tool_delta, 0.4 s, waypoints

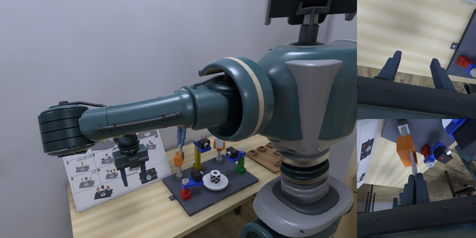R -18 458 792, -14 84 -52, 96 0 -27, 3. L -186 499 623, 0 100 0, 89 0 46, 56. Base. Camera 662, -2 40 92, 100 6 0

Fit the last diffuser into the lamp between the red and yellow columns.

R506500509500500500497 B500500500
